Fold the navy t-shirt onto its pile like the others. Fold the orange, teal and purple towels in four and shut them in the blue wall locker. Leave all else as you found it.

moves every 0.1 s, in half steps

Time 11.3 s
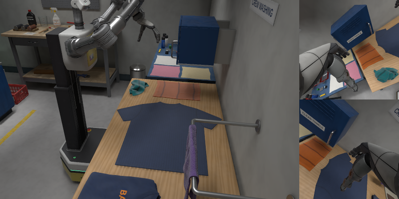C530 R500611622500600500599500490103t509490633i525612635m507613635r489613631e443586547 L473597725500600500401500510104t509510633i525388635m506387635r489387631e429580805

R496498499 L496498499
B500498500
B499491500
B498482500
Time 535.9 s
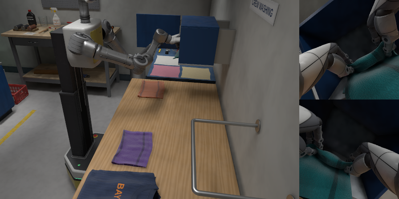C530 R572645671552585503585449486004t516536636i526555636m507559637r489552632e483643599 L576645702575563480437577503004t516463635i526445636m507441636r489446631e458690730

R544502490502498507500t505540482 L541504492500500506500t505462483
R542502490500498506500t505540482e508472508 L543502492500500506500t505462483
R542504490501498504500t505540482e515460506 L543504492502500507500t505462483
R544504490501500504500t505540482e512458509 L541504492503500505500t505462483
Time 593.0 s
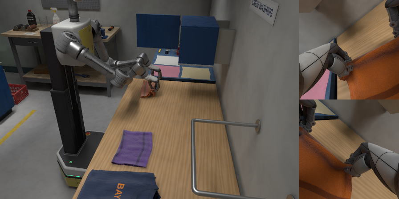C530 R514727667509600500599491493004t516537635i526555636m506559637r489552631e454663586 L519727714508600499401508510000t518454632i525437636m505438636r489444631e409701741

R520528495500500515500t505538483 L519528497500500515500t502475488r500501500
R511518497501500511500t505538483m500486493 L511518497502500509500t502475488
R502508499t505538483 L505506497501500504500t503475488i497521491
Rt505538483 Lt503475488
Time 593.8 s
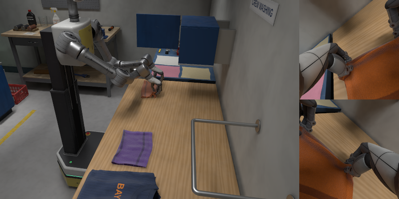C530 R517732666500600500600500493003t516537635i526555636m508558636r489552631e454663589 L523732713500600500401500510000t518454632i525437636m505438636r489445631e415700740

R505498497500500502500t499502498i500511501m499512499r500522502 L505498497502500500500t497508500i499494499m501489499r500480502
R507498496t497481500i501529501m499522500r500533501 L507496498t495528502i499482500m501476500r500468501
R509496496t496474499i498530499m499526499r500525500 L509496498500500502500t494533502i499476500m500479500r500476499
R509494498t496474499i498521498r500511499e507488504 L509494498t495527501i500479500m500483500r500488498
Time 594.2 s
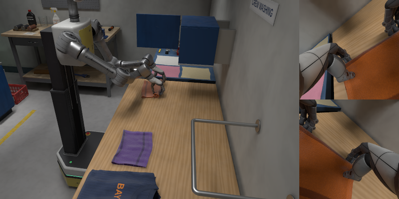C530 R519732666499600500600501493048t513518634i526583636m507583636r489583633e455662589 L525732713499600500401499510049t513482634i524417636m506416635r489415632e417699740

R506494500502500500500t498489499i498511498m500510499r500508499 L509494498t498511500i500490500m500493500r500494499
R507494498t500498500i499504500r500506499 L507494498502500500500
R507496498500500502500m500501500 L507494498t500499500
R509496496 L509494498
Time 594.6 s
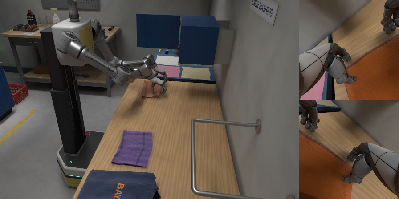C530 R521731666498600500600502493060t512513634i525589636m507589635r488589631e456660590 L527731713498600500401498510060t512487634i524411636m507411636r489411632e420698739

R509496498 L509496498500500502500
R507494498 L509496498
R507494498501500502500 L507496498
R509496498 L507494496
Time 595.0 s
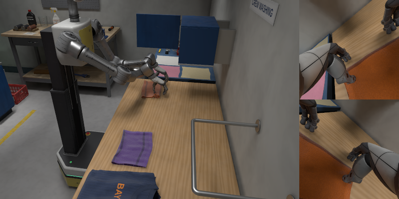C530 R524731666496600501600504493060t512513634i525589636m506589635r488589631e456659591 L529731713497600500401497510060t512487634i524411636m507411636r489411632e422697739

R509496498 L507494496500500502500
R507494498500500500500 L509494498
R507494498 L508496500
R507496498500500502500 L507496498502500500500
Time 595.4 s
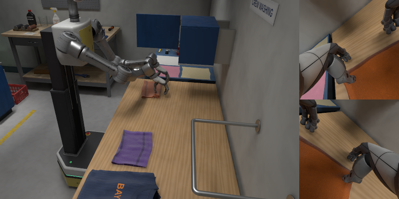C530 R526730666496600500600504493060t512513634i525589636m506589635r488589631e457659592 L531730713496600500401496510060t512487634i524411636m507411636r489411632e425697738

R507498498 L507496496
R509498498 L507496496
R507498498 L507498498500500502500
R507498496500500502500 L509498498
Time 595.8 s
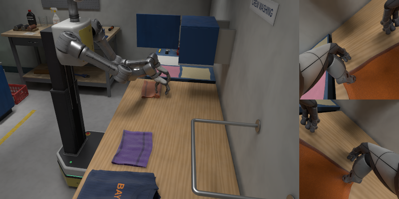C530 R528730665495600500600505493060t512513634i525589636m506589635r488589631e457658593 L533730712495600500401495510060t512487634i524411636m507411636r489411632e427696738

R507498498 L509498498
R504496499
R500496498
hold
hold
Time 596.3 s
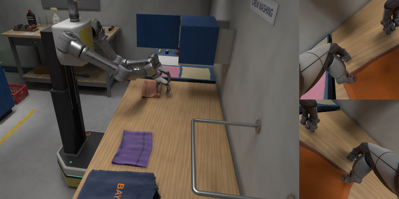C530 R529730665494600500600506493060t512513634i525589636m506589635r488589631e458657594 L534730712495600500401495510060t512487634i524411636m507411636r489411632e429695737

R490488500501500496500t500502500m500499500r500499500 L490486500500500498500t500499501m500501500r500501500
R479478501501500494500t501505500i500496500m500496500r500495500 L479476501500500494500t501495501i500504500m500505500r500505500
R461468500501500488500m500495500 L462468503499500487500t501495500
R443466504500500484500i500496500e496506468 L445466505500500485500i500504500
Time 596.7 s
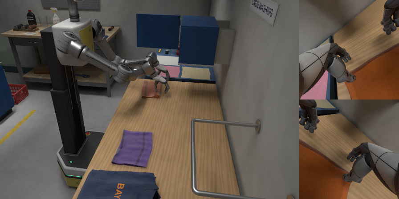C530 R525726666499600501600501493053t513517634i524586636m506585635r489586631e457658590 L530726713499600500401499510053t513483635i524414636m506415636r489415632e423697739

R429478505499500487500t500503500m500499500r500496500e492510473 L429476505499500487500t500497499i500502499
R420492507498500491500t500508499i500496499m500498500r500499500e486520482 L420490507499500489500t500493499i500504499m500503499
R416500508498500493500t500501500i500498500m500499500e481526487 L416500508498500491500t500501500i500501500m500501500
R411502509498500493500t500498500i501500500e480528491 L413502509500500494500
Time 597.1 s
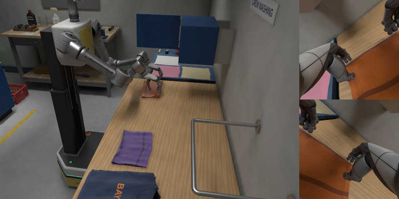C530 R510724667508600500599492493044t514522634i524582635m506583635r489583631e454662584 L515723714508600499401509510045t514478634i524417635m506418635r489416632e405701742

R416506508500500494500i500501500m500501500r500501500e481528493 L416506508499500496500m500499500
R424512508499500496500e480528497 L424512506499500496500
R443514504e483522502 L446514503
R464512503500500500500 L467512500
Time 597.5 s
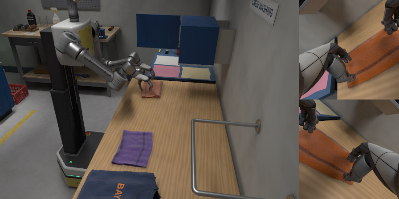C530 R494725669512599499599488493049t513518634i525583635m506584635r489584631e450668583 L499725716512599499401512510050t513482634i524416636m506417635r489416632e388702743

R484508500 L484508500500502500500
R494504499
L498498500
hold
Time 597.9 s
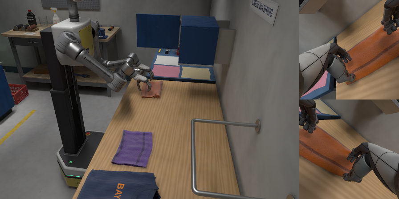C530 R493727669512599499599488493049t513518634i524583635m506584635r489584631e449669583 L498727716512599498401512511050t513482634i524416636m506417635r489416632e386702744

hold
hold
R498506500 L488508499
R498516500 L479516501501500502500
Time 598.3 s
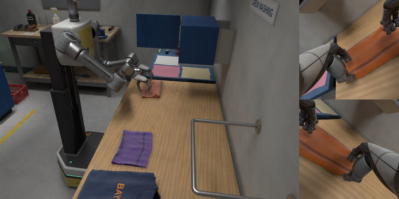C530 R493728669512599499599488493049t513518634i524583635m506584635r489584631e449669584 L496728716512599498401512511050t513482634i524416636m506417635r489416632e385702744

R496522499 L481520501
R494522499500500500500 L488522499
R494522499 L492522498
R496520499 L496520499
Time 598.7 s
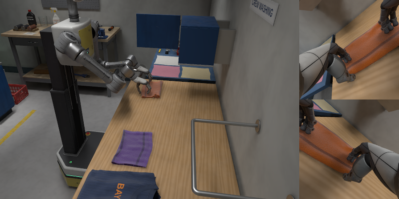C530 R492733669511599499599489493049t513518634i524583635m506584635r489584631e447671584 L494733716511599499401511511050t513482634i524416636m506417635r489416632e381702743

R499516498 L498516500
R499512498e502498500 L500512498
R496508499 L499506498
L499504498
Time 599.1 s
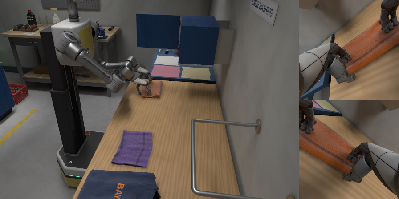C530 R492735669511599499599488493048t513519634i525584635m506584635r489584631e447671585 L494735716511599499401511511049t513482634i524416636m506417635r489416632e381702742

R498506500
Li501500500
Rt500498501
R499506498500500500500i501500500 L498504500m500499501
Rt500501500i500499500m500499500r500498500 Lt500498501i500502500m500501501r500502500
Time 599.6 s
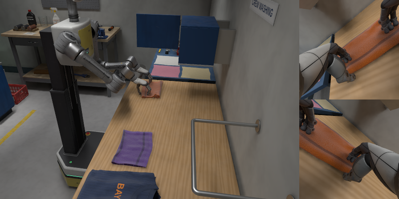C530 R492735669511599499599489493048t513519634i525584635m506584635r489584631e447671585 L494735716511599499401511511050t513482634i525416636m506416635r489416632e381702742

R500506498500500498500t501504500i500495500m500495500r500495500 L500504498499498498500t501495500i500506500m500505500r500505500
R504506499499500496500r500495500 L502504499r500505500
R505506497499500496500i500495500m500495500r500495500 L505506497499500496500i500506500m500506500r500506500
R507506498499500496500i500495500m500495500r500495500 L507506498t501495500i500506500m500505500r500506500
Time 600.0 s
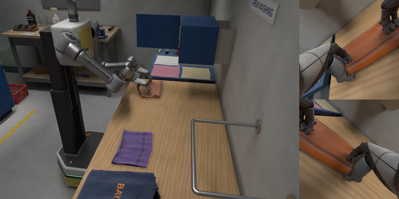C530 R492735669512599499599488494044t513518634i525578635m506579635r489578631e447671585 L495735716512599498401513510042t513481634i525423636m506423635r489422632e381702742

R507508496500500494500i500495500r500495500 L506506500499500496500i500506500m500505500r500506500
R507508496t501505500i500495500m500495500r500495500 L506506500500500494500i500506500m500505500r500506500
R507508496500502494500i500495500m500495500r500495500 L506506500500500494500t501494500i500507500m500505500r500506500
R509508496498502491500t501506500i500495500r500495500 L507508498500500494500i500507500m500505500r500506500
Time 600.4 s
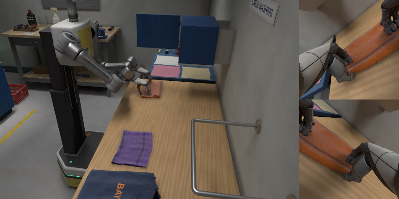C530 R493735669515599499599485493038t513518634i525572635m506573635r489572632e447671585 L496735716515599498402515510034t514480634i525430636m506429635r489430632e381703741

R509510496498500491500t501507500i500495500m500495500r500495500 L507508498500500492500t501493500i500507500m500505500r500506500
R507510496498500491500i500495500m500495500r500495500 L506508500500500492500t501493500i500507499m500505500r500506500
R507512496499500489500i500495500m500495500r500495500 L506510500499500489500t501492500i500508499m500505500r500506500
R507512496499500487500t501508500i500495500m500495500r500494500 L506510500499500489500t501492500i500507500m500505500r500506500
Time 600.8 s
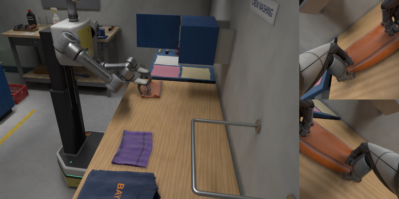C530 R495734669519598499598481494032t513518634i525566636m506567635r489565632e447672585 L497734716520598498403520511024t514477635i525439635m506435636r489438632e380703740

R509512496500500485500i500495500m500495500r500494500 L506510500499500487500t501492500i499505500m500505500r500506500
R510514494498502485500t501509500i500495500m500495500r500494500 L507512498500500485500t501491500i499506500m500506500r500506500
R509514496498502483500t501508500i500494500m500495500r500494500 L506510500498500485500t501492500i500507499m500506500r500506499
R507512496498500483500t501507500i500494500m500495500r500494500 L504510499498500485500t501493500i500507499m500506500r500506499
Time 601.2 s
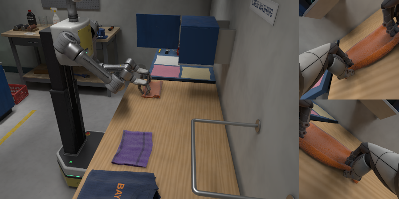C530 R496734669528596499596472493016t515527634i525560636m506561635r489558632e446673586 L499734716529596497405529510008t516468635i525446636m506441636r489445631e377703739

R505512495499500487500t501507500i500494500m500495500r500494500 L504508499t501493500m500506500
Rt501506500i500494499m500495500r500495500 Lt501493500m500506499r500503500
R503510497t501506500i500493498m500494499 L502506499t501491498i499504498m500503498
R503508497t500502500m500494499 Lt503478492i497511495m499507496
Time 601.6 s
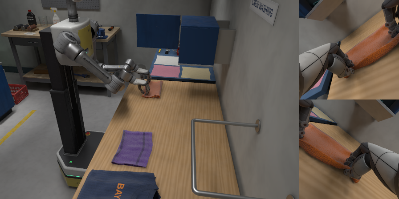C530 R496734669531595499595469494010t515530635i526555636m507557636r489552632e445674586 L499734716531595496406531510003t516466635i525449635m507445636r489449631e375703737

Rt501504499i499497499m500498499 Lt504466486i495517492m499511494
R503508497t502517496i497492497m500495497 L500504500500500498500t505462483i494518491m499512494e498500501
Rt503530490i495485494m499492495 Lt505463484e498498501
Rt505538485i494480491m499489494 L498502500t504464484
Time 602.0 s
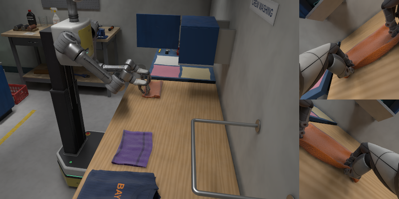C530 R497734669532595498595468494006t516534634i524556636m507557636r489552632e445674586 L499734716532595496406532510000t516464635i525448635m506446635r489449631e375703738

Rt504536485i495479490 Lt504464484
Rt504534486m499488494 Lt504464484
R499502498t504534486m499487494 Lt504464484
Rt504534486i493479490 Lt504464484
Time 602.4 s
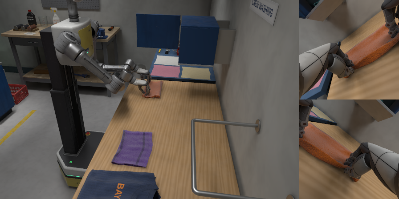C530 R497735669532595498594468493004t516535634i526555636m508557637r489552632e445674586 L499734716532595496406532510000t516464635i525448635m506446635r489449631e375703738

Rt504534486m498486493 Lt504464484
R499496498t504534485 L500496500t504464484
R499488498t504534486i493478490e509492498 L502488499t504464484
R501474496499500498500t504534486m500485493e511486497 L504474499500498498500t504464484
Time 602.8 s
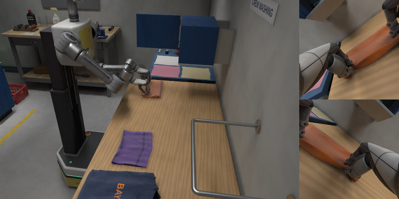C530 R497733669532595498594468494004t516536634i526555636m505557637r489552632e446673586 L500733716532595497406532510000t516463635i525448635m506447635r489449631e375703738

R501460496499500496500t504534486e512484495 L507460498499500496500t504464484
R499448498500500494500t504534485i493477489e512484493 L509448496500500492500t504464484
R501444496500500490500t504534485m498485492e514484493 L509442496499500489500t504464484
R506442493499500487500t504535485e514482493 L512440495499500487500t504464484
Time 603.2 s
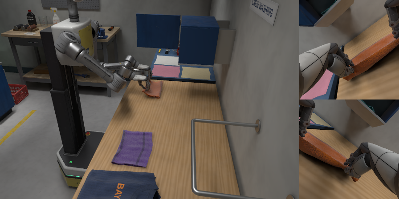C530 R498722668538593498592462494003t516536634i526555636m505557637r489552632e449670584 L503722715538592496408538510000t516463634i525448635m506446635r489449631e377703739

R510440492498500485500t504535485m499484492e514480493 L512440495500500485500t504464484
R510442492498500485500t504535485i493478490e514480493 L512442493498500485500t504465484
R512442493500500484500t504535485e516478494 L510442492498500485500t504465484
R513444491500500484500t504535485e514478493 L509442490500500484500t504465484
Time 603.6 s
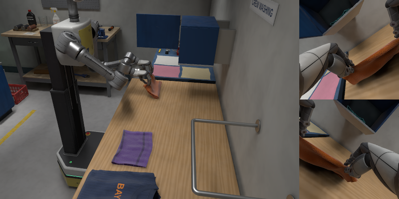C530 R501709667548588497587452494002t516536634i525555636m502556637r489551631e452665582 L506709714548588495413548509000t516463634i525448635m506446635r489449631e379703738

R511444488500500485500t504535485e513480491 L507444489500500484500t504465484
R508446485500500485500t504535485e513480491 L505446487498500485500t504465484
R504448484498502483500t504535485e511480488 L504448484498500485500t504465484
R501450478498502483500t504535485e510480484 L501448478498500485500t504465484
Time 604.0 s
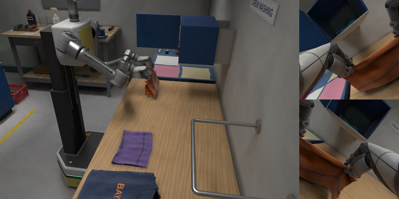C530 R503698664558582496581442494002t516537634i525555636m501556637r489551631e454661580 L508698711557582494419557509000t516463634i525448635m506446636r489449631e380704735

R501450471500500484500t504534485 L499450471498500483500t504465484
R499454463500500485500t504534485 L499452463498500483500t504465484e510504486
R498454458498500485500t504534485 L498454458500500485500t504465484e512502493
R498458460500500485500t504534485 L498460460500500485500t504465484e512502493
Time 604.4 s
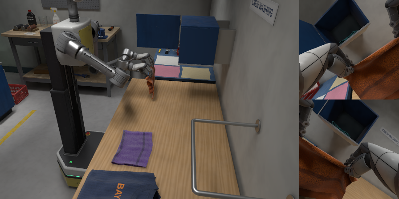C530 R504688656566575496575434495002t516537634i525555636m501556637r489551631e456656573 L508688704566575493426566508000t516462634i525448635m506446636r489449631e381705732

R497466464499502487500t504534485 L497466464499500487500t504465484e512502495
R497478472498502491500t504534485 L496474474498500491500t504465484e510500502
R498484485500500494500t504534485 L498484483500500494500t504465484e509500506
R498492493t504534485 L498492493t504465484e505500503
